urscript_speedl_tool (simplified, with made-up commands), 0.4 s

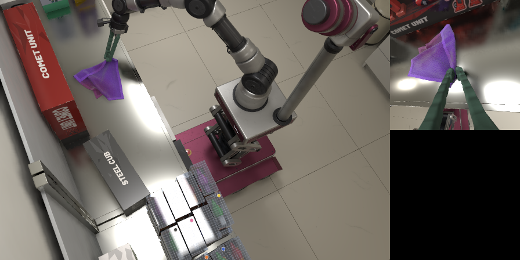R -252 1408 945, -30 86 -41, -52 21 83, 3. Camera 1837, 9 91 39, 100 -10 0

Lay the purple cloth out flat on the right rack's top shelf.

speedl(in_tool([-0.001, 0.085, -0.026, -0.23, 0.04, -0.23]), a=5)
rq_move(241)
